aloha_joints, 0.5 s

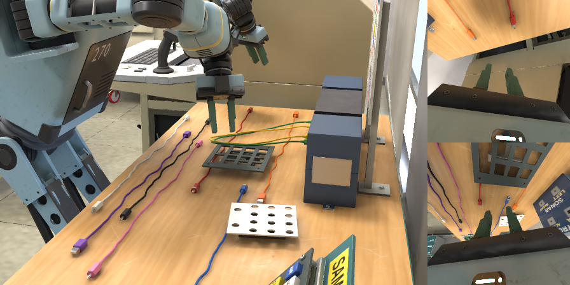R joints 127 20 -116 111 -100 92 -24, 462 -158 124, 21 -45 -87, 91 41 1, 32. L joints 141 70 -124 128 -117 89 -66, 447 414 177, 29 42 -86, -82 57 0, 32. Torso joints 424. Base. Camera 756 -1400 528, -23 92 -33, 97 25 0
[2.463, 1.218, -2.170, 2.228, -2.046, 1.551, -1.157, 0.29, 2.211, 0.356, -2.031, 1.938, -1.749, 1.612, -0.416, 0.29, 0.424, 0.000, 0.000, 0.000]

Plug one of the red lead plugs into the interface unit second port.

[2.459, 1.215, -2.172, 2.226, -2.048, 1.548, -1.156, 0.29, 2.165, 0.496, -2.078, 1.979, -1.698, 1.637, -0.159, 0.29, 0.425, 0.000, 0.000, 0.000]
